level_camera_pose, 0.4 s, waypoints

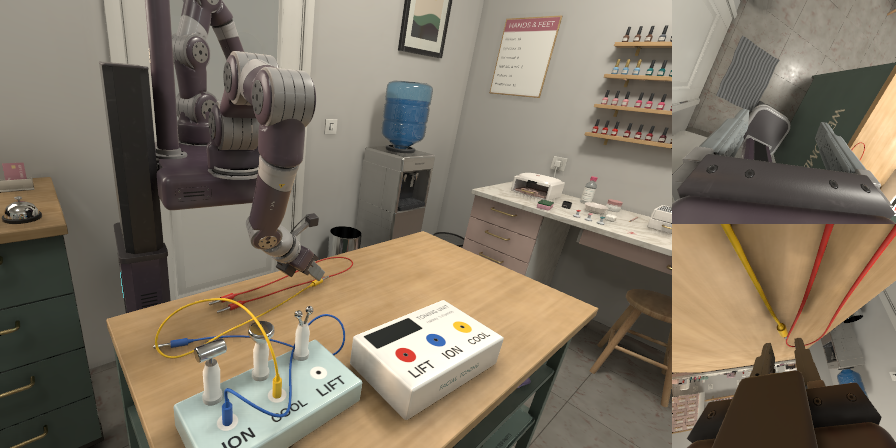R -17 452 820, 46 69 55, -76 0 65, 31. L -251 236 1376, 29 96 7, 82 -21 -54, 94. Base. Camera 499, 3 36 93, 100 -9 0
R496613455546569555424500565031 L437559594529596507582479446094 B500500500

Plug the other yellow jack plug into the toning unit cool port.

R498619457546569556423499564031
